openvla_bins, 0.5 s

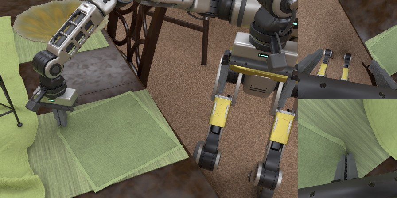R -263 69 917, -1 76 65, -98 -15 16, 2. L 211 -11 624, -1 76 66, -93 -24 27, 110. Camera 670, 1 -76 -66

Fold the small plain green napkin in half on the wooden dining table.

129 128 127 129 128 128 4 128 128 128 128 128 128 255
